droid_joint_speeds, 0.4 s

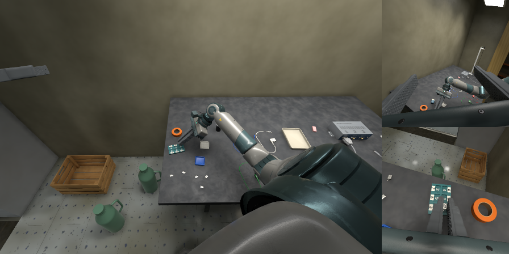R joints 12 32 2 91 -111 84 -62, 593 -340 45, 30 60 -74, 89 -45 0, 10. L joints 60 18 -20 78 -66 83 -26, 680 29 532, -12 -99 -8, -92 8 39, 128. Torso joints 818. Camera 120 -49 743, 55 -42 -73, -60 -80 0

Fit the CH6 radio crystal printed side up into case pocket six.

[0.02, -0.01, -0.04, -0.09, 0.01, -0.02, -0.10, 0.94, 0.00, 0.00, 0.00, 0.00, 0.00, 0.00, 0.00, 0.00, 0.000]
